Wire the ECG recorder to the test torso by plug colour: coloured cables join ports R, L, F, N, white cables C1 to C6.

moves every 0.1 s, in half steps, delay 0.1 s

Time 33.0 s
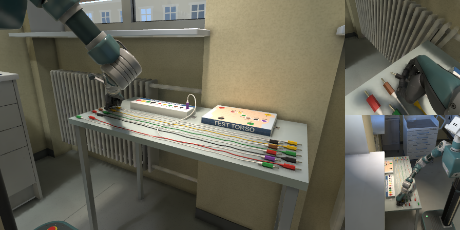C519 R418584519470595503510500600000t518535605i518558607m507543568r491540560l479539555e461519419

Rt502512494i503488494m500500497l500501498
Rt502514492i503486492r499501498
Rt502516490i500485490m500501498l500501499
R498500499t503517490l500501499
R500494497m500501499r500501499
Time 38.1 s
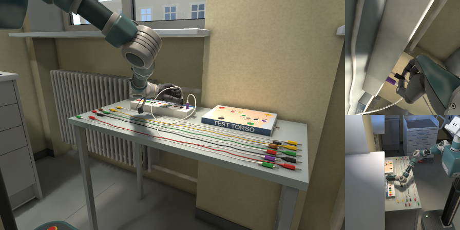C519 R515564494594522474525507597001t519535606i518557607m506546563r490544555l478542550e477503417

hold
hold
Rt500507496i502493496
Rt500509495i502491494
Rt500511494i502489493
Rt500513493i502487492
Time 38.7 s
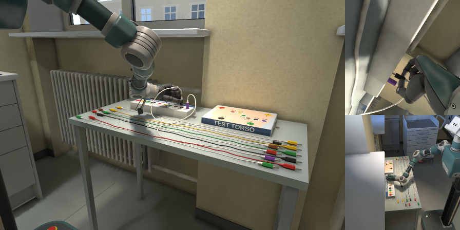C519 R514564494594522474525507597001t519535605i519558607m506546563r490544555l478542550e477503417

Rt501508496i502491495
R498502499503500500500t501509495i502490494
R497506498t501512493i502487491
R495510496504500501500t501514492i502485490
R495512496t502517490i504483488
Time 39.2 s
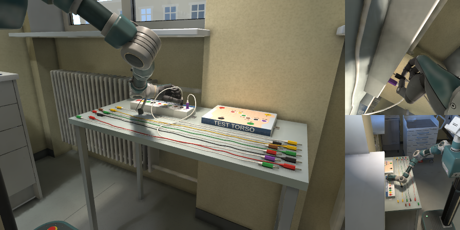C519 R514565494594522475525506597001t518536605i518558608m506546563r490544555l478542550e476503417

R496514495503500500500t503519488i505481486
R495516494t503521486i505479484
R493520492
R493522492e495504506
R492522491
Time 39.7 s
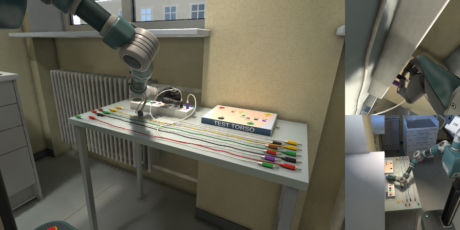C519 R514567494594522475525503597000t517536606i518558608m506546563r490544555l478542550e475505418

R490522490
hold
hold
R498500499500500500500
hold
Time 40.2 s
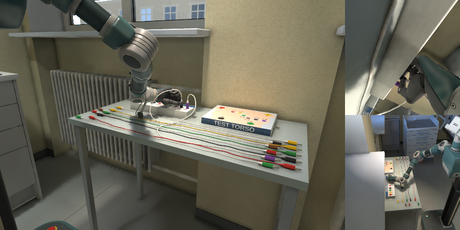C519 R514568494594522475525502597000t516537605i518558608m506546563r490544555l478542550e475504418

R498500499
hold
hold
R498498499500500500500t504521485
hold
hold
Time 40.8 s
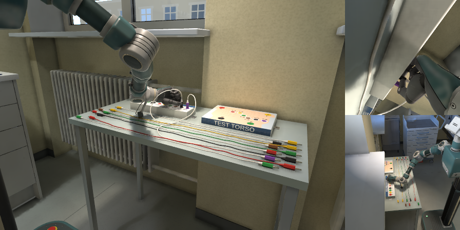C519 R514568494594523475525502597000t516537606i518558608m506546563r490544555l478542550e475504418

hold
R494508495498500499500t503514492i503486491
R492516491496500499500t500502499i500497499
Rt500499500i500501500
R495512494t501498500i500501500
R500498497t500496500i500500499
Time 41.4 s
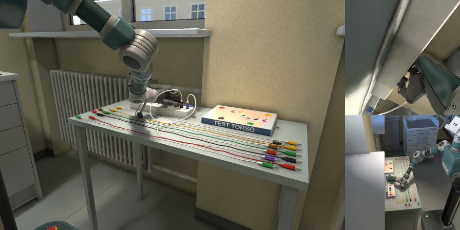C519 R514570493594523475525504597002t516537605i518561609m506546563r490544555l478542550e474505418

R498492499501500498500t500496500i500501499
R497488500t500495501i499504499m500499503r500498502l500498502
R492488504t501496501i500504499m500498507r500499504l500499503
R484486508502500501500m500498507r500498507l501498506
R472482511502500504500i500501500m500499507r500500504l501499503
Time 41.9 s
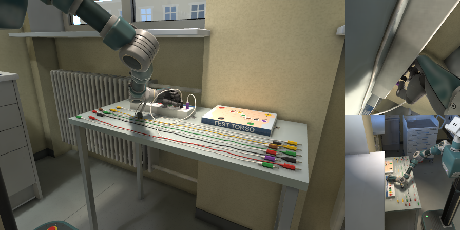C519 R513568493594522474525503597009t517530606i518565607m506544568r490542558l478541553e475505418

R456470512504500511500i500499500r500500502l501498503
R440460512504498521500r500500502l501499503
R422454516506498535500m500500501
R407458517508496546500r500500502e518480489
R388472518509496557500r500500502l500500501e513486493
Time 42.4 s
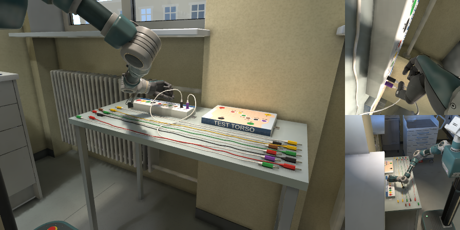C519 R499560497588540477524504597009t517530606i518564607m507543573r490541563l479539558e478502415

R375488515511496564500e505496494
R362504516512496570500r500499501e494508495
R359512516512496570500e490514497
R358516518511496571500r500499501e487520497
R359518516513496573500m500501501e485524493
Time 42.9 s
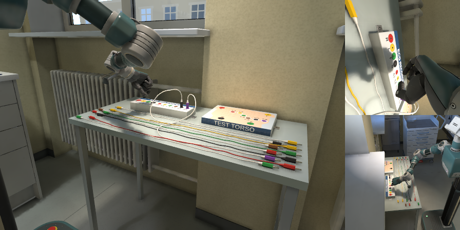C519 R466561502553583486517505598009t517530606i518564607m507543574r490541565l479539559e477504415

R361520517513496573500e482526491
R362522516512496570500e477528490
R369526516512496567500e474530491
R381530515511496561500e473532489
R402538510510496550500e472532491
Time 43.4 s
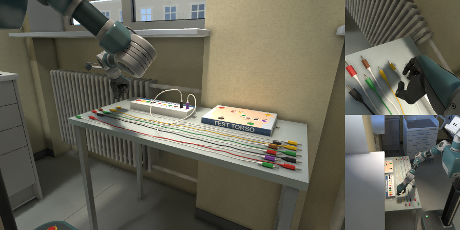C519 R430568507497600497511503599010t517530606i518564607m507544574r490540566l479539559e471511413

R423542509508498539500e472528494
R448544506505498526500
R468540503503498515500
R482530501504500508500
R490518500502500504500
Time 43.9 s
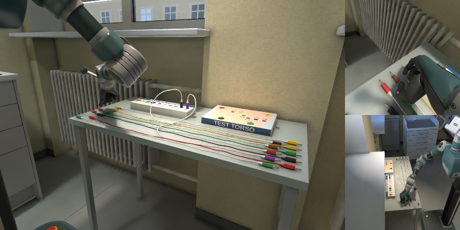C519 R414578509471596502508501600010t517530606i518564607m507544574r490540566l479539559e465517412

R496508499
R497502500
R497500500500500500500
hold
hold
R497508498500504500500
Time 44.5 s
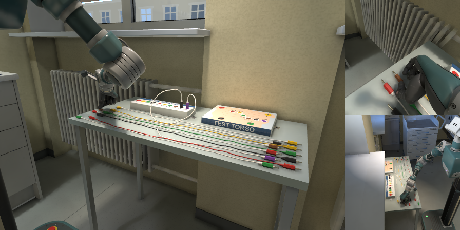C519 R413579509469595502508500600010t517530606i518564607m507544574r490540566l479539559e464517412

R495516496500508500500
R494520495500508500500
R497518498501506498500
R498516499
R497512500
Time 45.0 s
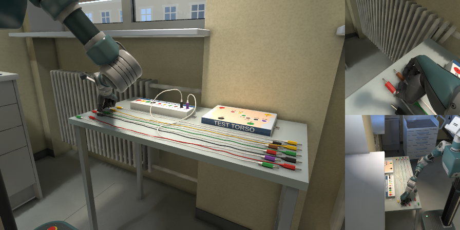C519 R413583509469595504513500599010t517530606i518564607m507544574r490540566l479539559e461520411

R497506500500500500500
hold
hold
hold
Rt500503500i500498500
Rt500505500i500496500
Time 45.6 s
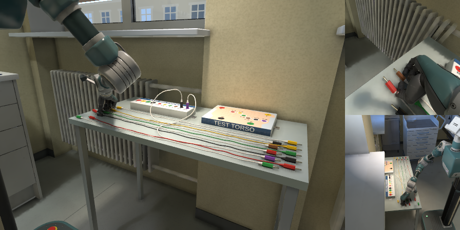C519 R413584509469595504514500599010t517529606i518564607m507544574r490540566l479539559e461520411

Ri500496500
Ri500495500
Rt501500499i501498499
Rt502507496i502492495m500500497r500500498l500501499
Rt502514492i503486491r500500497l501500497
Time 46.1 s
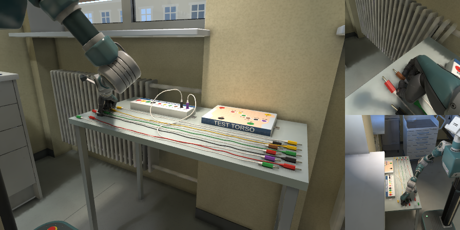C519 R413584509469595504514500599004t518533606i518560607m507544574r490540566l479539559e461520411

Rt502516491i503485491m500500497l501500497
Ri502486493m500500497r500500497l501500497
Rt501516492i503485493m500500497r500500497
Rt501516491m500500497l500500498
Ri503485491m500500497r499500497l500500498
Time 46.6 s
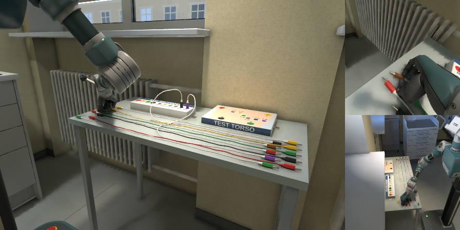C519 R413584509469595504514500599000t519536605i519558607m507544569r491540561l479539555e461520411

hold
Rm500500497r500501497l500501498
hold
Rm500500497r500501498l500501499
hold
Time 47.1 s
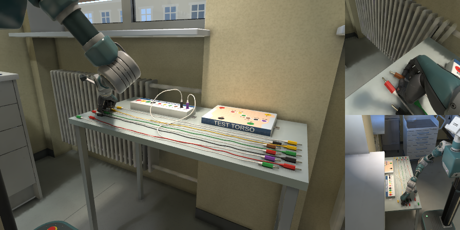C519 R413584509469595504514500599000t519536605i518558607m507544564r490541557l479540552e461520411

R500498497
R502490497m500501499r500501499l500501499
R511476498498502496500
R523462500496506489500
R544450501491514476500i504484490r499502499
R568444504487520465500
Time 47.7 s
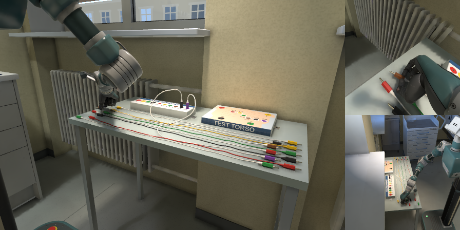C519 R417579509474597503516501599000t519536605i518558607m507545562r490542556l478541551e463518411

R591442509482528451500e514480541
R607444514478534440500e510478560
R616446516475536433500e504476571
R622450512474532432500e501474571
R624458502475524433500e509470554
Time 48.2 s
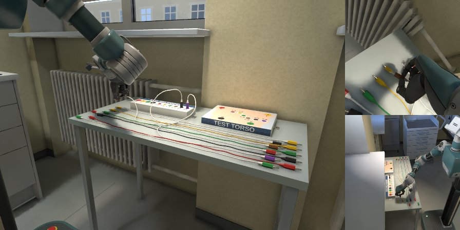C519 R444565510518597487543504590000t519536605i518558608m507545562r490543556l478541551e465513424

R630466491477512435500e519466535
R635478478477498437500e534464505
R638484467476486442500e543462480
R637492459478478446500e548462464
R633498458479474449500e545464454
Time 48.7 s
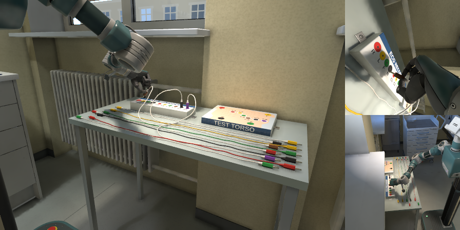C519 R479558505564571470545498589000t519536605i518558608m507545562r490543556l478541551e474504424

R620506461480476454500e536470457
R603510468482480461500e525478464
R575514477488484473500e515486477
R551516486492488481500
R528514493496492489500
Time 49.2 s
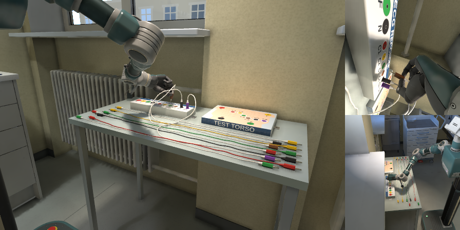C519 R506559497588541475527500596000t519536605i518558608m507545562r490543556l478541551e480499416

R512510497
R504504498t500515491i504484488
R500500500501500498500
hold
hold
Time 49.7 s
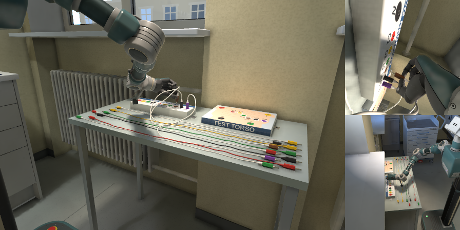C519 R510560497590537477525500597000t519536605i518558608m507545562r490543556l478541551e479499416

hold
R493502500496500495500
R490504500493500487500
R488506503492500481500
R488504503490500480500
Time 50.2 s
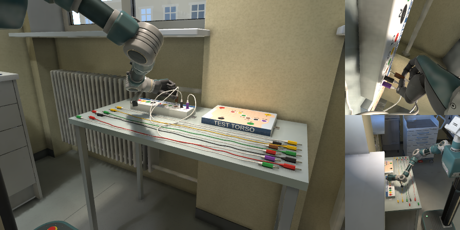C519 R509561497592530476525502597000t519536605i518558608m507545562r490543556l478541551e478501418

R492508501494500485500
R496508499
R498508499500500497500
R496508499
R496508499
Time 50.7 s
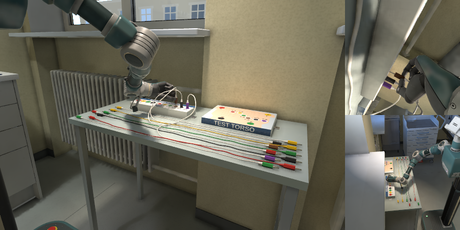C519 R508563498594523475525503597000t519536605i518558608m507545562r490543556l478541551e475503421

R497506500
R496504499
hold
hold
Rt500514492i504483488
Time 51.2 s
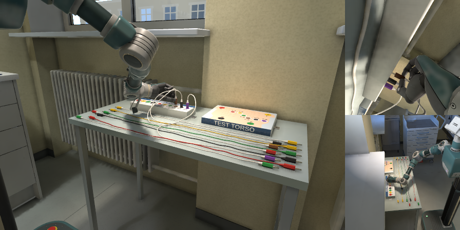C519 R508564498594523475525503597000t518536605i518558608m507545562r490543556l478541551e475504421

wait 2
R497504498t502519489i505479484
R497508498500500503500t502520488i505479483
R496514495t502522486i506476481
R495518494
R493522492
R493524490
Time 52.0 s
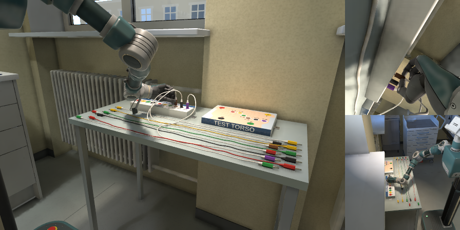C519 R508566498594524475525502597000t517537605i518558608m507545562r490543556l478541551e474505421

R491526488499500502500
R491528488
Rt507522485i506476482
hold
R493516490
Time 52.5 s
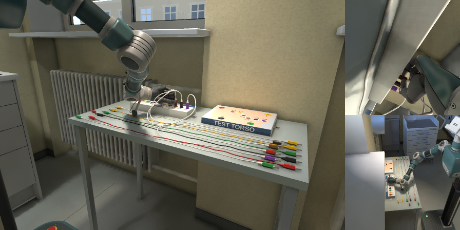C519 R507568497594524475526501597000t515538605i518559609m507545562r490543556l478541551e473506421

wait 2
R493514490
R494516488
R494520488
R493524487
hold
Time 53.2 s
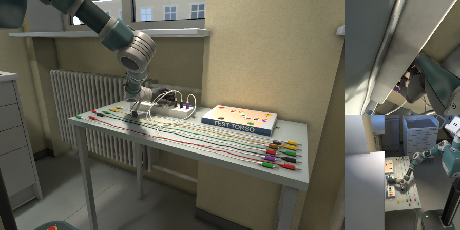C519 R507569497594524475526501597000t515538605i518559609m507545562r490543556l478541551e472506421

hold
R500500500500500500500
hold
R498500499
hold
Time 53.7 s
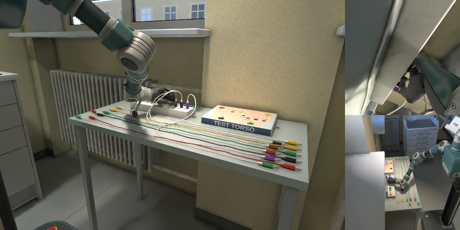C519 R508569497594525475526500597000t516538605i518559609m507545562r490543556l478541551e472506421

hold
R497498500500500500500
hold
hold
hold
R494510491498500499500t503517489i504481487
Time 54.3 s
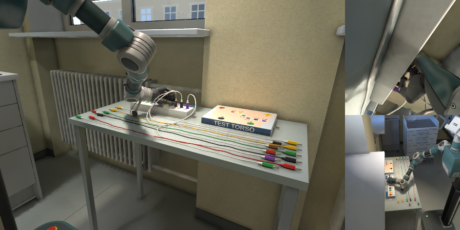C519 R507569497594525475526500597000t516538606i518559609m507545562r490543556l478541551e473506421

R493520487496500499500t501506497i501493497
R493520487t500499500i499500500
R493516490t501498500i500501500
R498502493t500496500i500500499
R500494497500500500500i500500499
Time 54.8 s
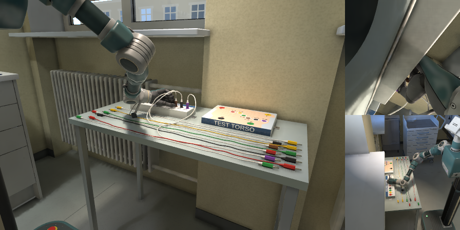C519 R507571497594524475525502597003t516536605i517563610m507545562r490543556l478541551e472507421

R500490500t500494502i500503499m500499502r500499501l500499501
R499490502501500498500t501495501i500503498m500499506r500499502
R492488504i500502498r500498506l500499504
R482488507502500501500t501498500i500500499m500500506r500499504
R467480510502500504500t501499500i500499500m500500506r500499506l501499506
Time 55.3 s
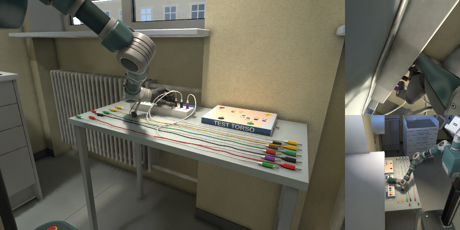C519 R506569497594524475526501597009t517530606i517566608m507544568r490541560l478540554e472507421

R456470512503500510500r500499505
R438460508504498521500r500499503l501499504
R424456505506498532500m500500501r500500502e519482485
R402460496508496546500e521482479
R387468489509496554500r500500501
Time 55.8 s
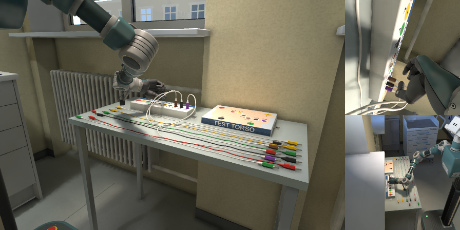C519 R492561499588541477524502597010t517530606i517565608m507544573r490540565l479539559e474505419

R371484477510496560500
R362500470510496563500
R355512465511496564500e495514466
R355514465511496564500
R355516465510494563500
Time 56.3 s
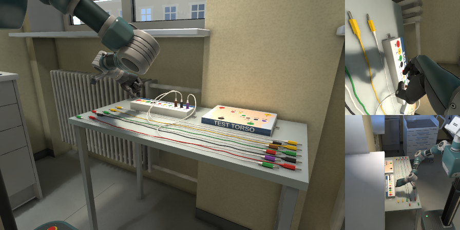C519 R454562493551585488518504598010t517530606i517565608m507544574r490540566l479539560e475506410

R355518465509494564500
R358518465510496566500
R360518466511496564500e483520459
R366522468511496561500
R376528471510496556500
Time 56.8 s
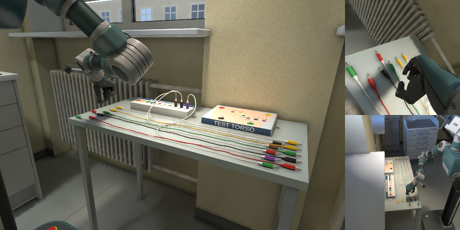C519 R417567485500600498512502599010t517530606i517565608m507544574r490540566l479539560e470513401

R398536475508496546500
R419540481506496538500
R445542486503498525500
R464540491503498515500
R481530495501498508500
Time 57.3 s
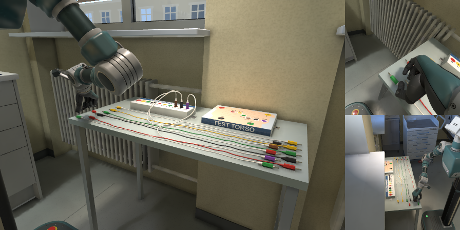C519 R398576481471596502509500600010t517530606i517565608m507544574r490540566l479539560e464518394

R488520499501500506500
hold
hold
R498500499
hold
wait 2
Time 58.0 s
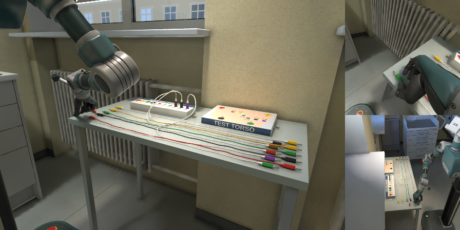C519 R397579481469595502509500600010t517530606i517565608m507544574r490540566l479539560e463519393

hold
hold
R500502500
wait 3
R496506499
R496514499501502498500
R496518499
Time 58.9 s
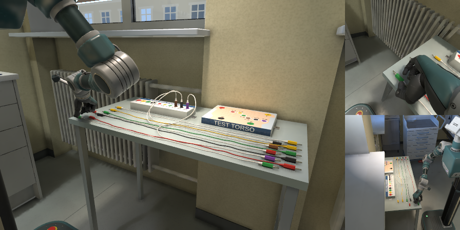C519 R397581481469595503509500600010t517530606i517565608m507544574r490540566l479539560e462520393

R497518500e497502500
R497514500e500500503
R497512500e499500502
Re498502499
hold
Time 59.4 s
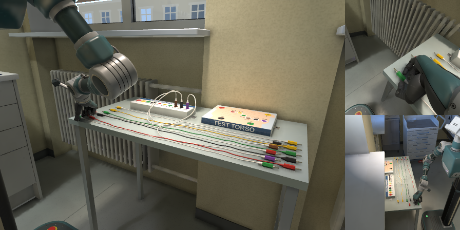C519 R397584481470595503510500600010t517530606i517565608m507544574r490540566l479539560e461520393

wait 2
Rt500502501i500497500
Rt500504500i501495500
Rt500504500i501495500
Rt500503500i501495500
Rt500501499i500497498
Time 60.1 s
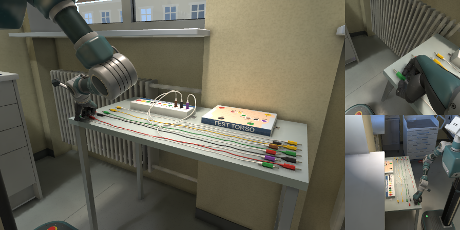C519 R397584481469595503510500600004t518533606i518561608m507544574r490540566l479539560e461520393

Rt501508495i502491494m500500498r500500498l500501498
Rt502515491i503486490m500500497r500500497l501500497
Rt502516491i503486491m500500497r500500497l501500497
Rt502517492i503485493m500500497r500500497l501501497
Rt501515493i502486494m500500497r500500497l501501497
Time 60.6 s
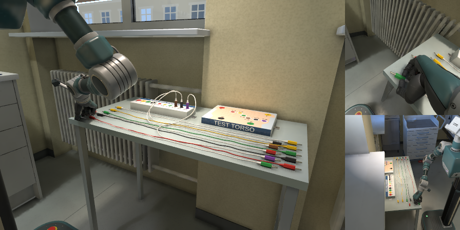C519 R397584481470595503510500600001t518535605i519558606m507544570r490540563l479539557e461520393

Rt501516491i503485492m500500497r500500497
Ri503485490m500500497r500501497l500500498
Rm500500497l500500498
Rt502516490m500500497r500501497l500500498
hold
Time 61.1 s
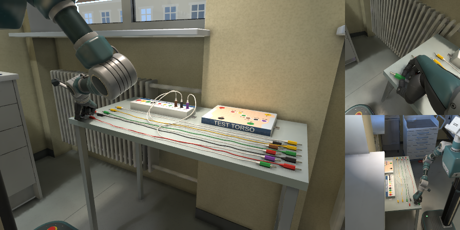C519 R396584481469595503510500600000t518535605i519557607m507544565r490541559l479540553e461520393

Rm500501498r500501498l500501499
hold
R501498498
R504490498r499501499l500501499
R516474499499502494500
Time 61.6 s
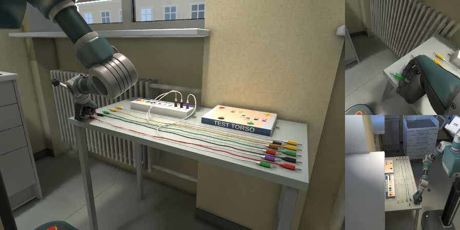C519 R397583481469595503510500600001t518536605i518557607m507545563r490542556l478541551e462520393

R529460502497504485500t501512493i502488493m500500499r500501499
R554448508496506469500t501508496i502492496r500501499
R576442515492508454500t501507496
R601438522490512440500t501509495i496491495e523482545
R618438527488514430500t502511494i500489493
